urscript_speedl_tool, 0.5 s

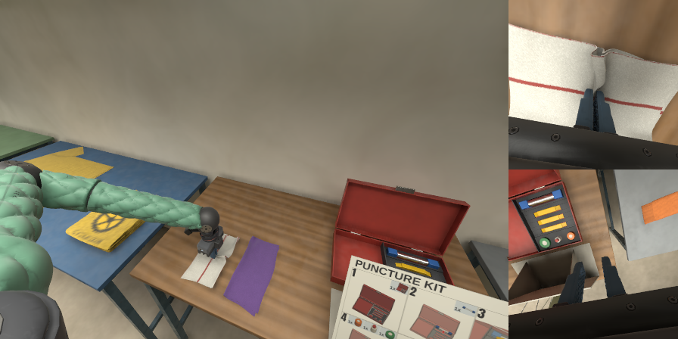R 726 401 250, 0 100 0, 92 0 -39, 26. L -167 744 478, 0 100 1, 38 0 92, 4. Base. Camera 758, 0 56 83, 100 0 0

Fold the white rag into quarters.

speedl(in_tool([0.000, 0.000, 0.000, 0.00, 0.00, 0.00]), a=5) # right
rq_move(194) # right
speedl(in_tool([0.002, -0.001, -0.015, 0.00, 0.00, 0.00]), a=5) # left
rq_move(243) # left
set_base([0.000, 0.000, 0.000])
